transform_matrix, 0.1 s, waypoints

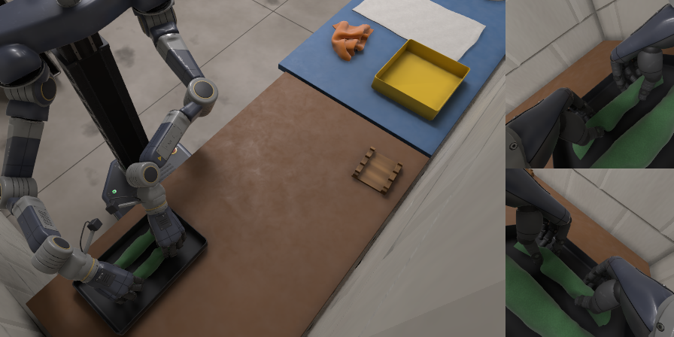R 618 -316 886, 5 18 -98, 93 36 12, 23, tips 23 20 127, 24 60 127, 10 56 129, -12 52 121, -28 49 109. L 605 -201 892, 10 -18 -98, -98 14 -12, 21, tips 22 -21 126, 22 -58 128, 6 -56 129, -12 -43 119, -28 -49 109. Base. Camera 1012 -249 1910, -37 35 -86, 68 73 0
right matrix: -0.371 0.927 0.054 0.618 0.916 0.356 0.184 -0.316 0.152 0.117 -0.981 0.886; gripper: 0.023; thumb: 0.023 0.020 0.127; index: 0.024 0.060 0.127; middle: 0.010 0.056 0.129; ring: -0.012 0.052 0.121; little: -0.028 0.049 0.109
left matrix: -0.157 -0.983 0.099 0.605 -0.975 0.138 -0.176 -0.201 0.159 -0.124 -0.979 0.892; gripper: 0.021; thumb: 0.022 -0.021 0.126; index: 0.022 -0.058 0.128; middle: 0.006 -0.056 0.129; ring: -0.012 -0.043 0.119; little: -0.028 -0.049 0.109
base: 0.000 0.000 0.000

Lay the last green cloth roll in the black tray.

right matrix: -0.363 0.932 -0.016 0.616 0.916 0.360 0.174 -0.315 0.168 0.049 -0.985 0.884; gripper: 0.007; thumb: 0.020 0.069 0.107; index: 0.020 0.036 0.117; middle: 0.005 0.038 0.120; ring: -0.012 0.050 0.120; little: -0.028 0.050 0.109
left matrix: -0.143 -0.989 0.022 0.601 -0.974 0.137 -0.180 -0.201 0.175 -0.047 -0.983 0.883; gripper: 0.005; thumb: 0.020 -0.070 0.107; index: 0.019 -0.030 0.116; middle: 0.005 -0.038 0.120; ring: -0.011 -0.044 0.120; little: -0.028 -0.050 0.109
